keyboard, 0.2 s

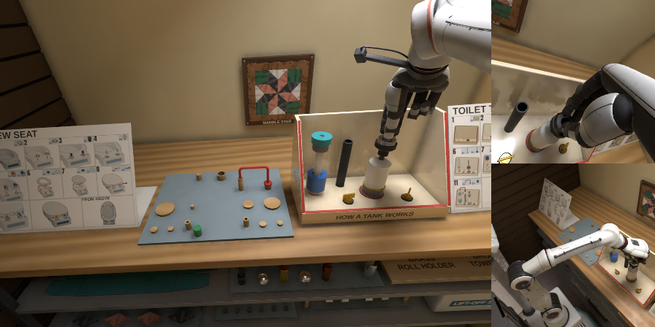R 355 293 576, 1 100 5, 49 -5 87, 9, tips 22 51 177, 33 81 178, 9 81 178, -14 57 94, -30 56 85. Base. Camera 531, -3 54 84, 100 5 0

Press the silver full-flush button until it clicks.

> f1 x1
